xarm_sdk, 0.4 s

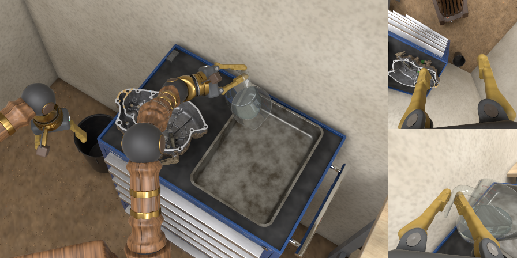R 550 -597 252, 18 -98 -10, -74 -6 -67, 9. L 423 -73 281, 0 1 -100, 0 100 1, 100. Camera -148 -283 1377, 43 -11 -89, -21 -98 2
right.set_servo_cartesian([550.1, -597.1, 252.0, -98.7, -47.3, -163.3])
right.set_gripper_position(76)
left.set_servo_cartesian([423.0, -73.2, 280.5, 179.6, 0.0, -180.0])
left.set_gripper_position(850)

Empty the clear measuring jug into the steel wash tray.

right.set_servo_cartesian([543.5, -597.4, 253.7, -97.0, -43.7, -164.3])
right.set_gripper_position(0)
left.set_servo_cartesian([422.5, -72.9, 280.8, 179.7, 0.0, -180.0])
